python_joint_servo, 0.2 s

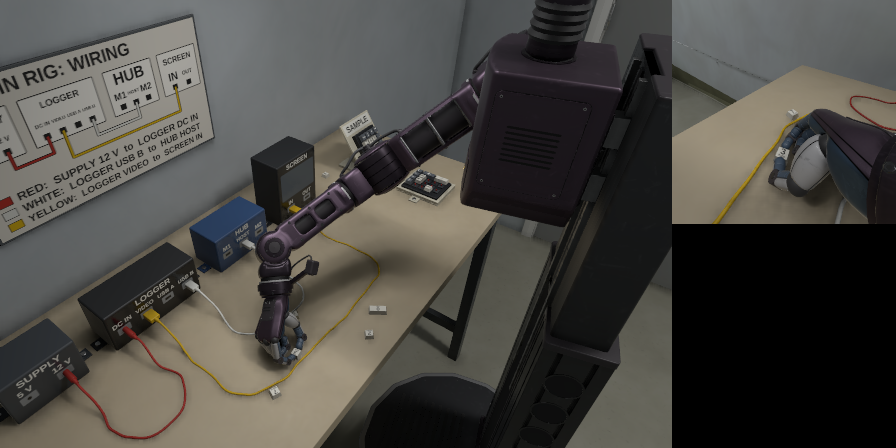R joints 46 -10 -80 47 95 -56 -37, 336 224 0, -52 5 -85, 10 100 0, 6, tips 15 25 90, 15 50 92, 5 36 61, -8 34 54, -18 33 49. Torso joints 737. Base. Camera 74 677 730, 29 -72 -63, -92 -38 0
arm.servo_j([0.795, -0.173, -1.394, 0.812, 1.657, -0.985, -0.640])
arm.gripper.move(0.006)
arm.move_thumb(0.015, 0.025, 0.090)
arm.move_index(0.015, 0.050, 0.092)
arm.move_middle(0.005, 0.036, 0.061)
arm.move_ring(-0.008, 0.034, 0.054)
arm.move_little(-0.018, 0.033, 0.049)
torso.move(0.737)
base.move(0.000, 0.000, 0.000)

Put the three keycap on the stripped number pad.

arm.gripper.move(0.004)
arm.move_thumb(0.015, 0.026, 0.090)
arm.move_index(0.015, 0.048, 0.091)
arm.move_ring(-0.008, 0.034, 0.053)
